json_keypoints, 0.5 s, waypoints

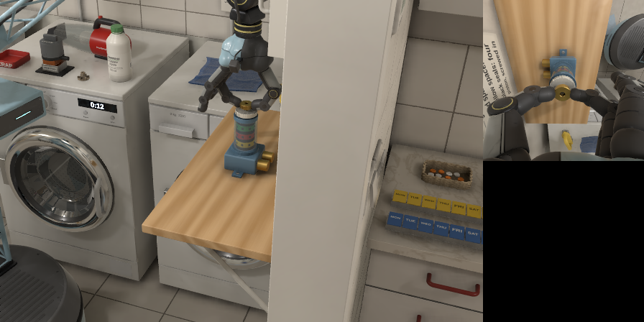R 833 231 1128, 0 0 -100, -99 -16 0, 24, tips 0 -26 158, 30 94 176, 0 21 160, -30 103 173. Base. Camera 1459 -909 1799, -41 74 -53, 87 50 2
{"arm": {"points": [833.1, 230.9, 1248.5, 854.5, 234.3, 1128.4, 811.6, 227.3, 1128.5], "thumb": [0.0, -26.3, 158.0], "index": [30.3, 94.2, 175.9], "middle": [0.0, 20.6, 160.1], "ring": [-30.3, 103.3, 173.2]}, "base": [0.0, 0.0, 0.000]}

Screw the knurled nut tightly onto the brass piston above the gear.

{"arm": {"points": [832.8, 231.4, 1248.3, 856.3, 235.1, 1128.3, 809.0, 227.1, 1128.3], "thumb": [0.0, -28.5, 158.1], "index": [30.3, 94.3, 175.8], "middle": [0.0, 23.0, 160.5], "ring": [-30.3, 101.4, 174.1]}}
